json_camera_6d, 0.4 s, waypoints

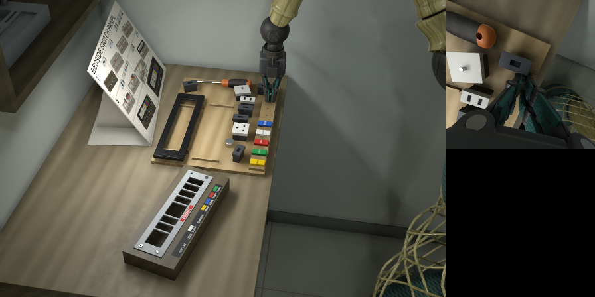R 153 -177 1804, 0 76 65, 100 6 -7, 8. Base. Camera 1868, 0 -76 -65
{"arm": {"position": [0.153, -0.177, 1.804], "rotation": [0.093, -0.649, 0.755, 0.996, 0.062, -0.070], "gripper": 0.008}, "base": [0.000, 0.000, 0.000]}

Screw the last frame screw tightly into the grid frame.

{"arm": {"position": [0.153, -0.200, 1.785], "rotation": [0.100, -0.648, 0.755, 0.995, 0.069, -0.073], "gripper": 0.000}, "base": [0.000, 0.000, 0.000]}
